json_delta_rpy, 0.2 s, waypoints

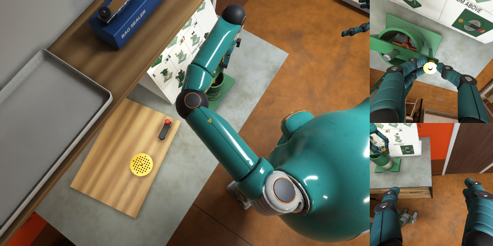R 319 -375 313, 66 25 -71, 35 -94 0, 126, tips 0 -75 146, 12 74 147, -12 74 147. L 517 5 160, -1 -1 -100, 61 -79 0, 18, tips 0 17 145, 12 -16 146, -12 -19 146. Base. Camera 159 435 1048, 25 -17 -95, -58 -81 -1

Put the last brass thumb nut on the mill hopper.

{"right": {"position": {"x": 0.6, "y": 0.4, "z": -0.1}, "rotation": {"roll": 0.2, "pitch": 0.0, "yaw": 0.6}, "thumb": {"thumb_x": 0.0, "thumb_y": 0.1, "thumb_z": 0.0}, "index": {"index_x": 0.0, "index_y": -0.1, "index_z": 0.0}, "middle": {"middle_x": 0.0, "middle_y": -0.1, "middle_z": 0.0}}, "left": {"position": {"x": -1.3, "y": -1.7, "z": -1.1}, "rotation": {"roll": -0.1, "pitch": -0.6, "yaw": -56.2}, "grip": 0.02, "thumb": {"thumb_x": 0.0, "thumb_y": -9.4, "thumb_z": -3.6}, "index": {"index_x": 0.0, "index_y": 4.8, "index_z": -1.6}, "middle": {"middle_x": 0.0, "middle_y": 10.1, "middle_z": -3.0}}, "base": {"forward": -0.1, "left": -0.1, "turn_left": 0.0}}
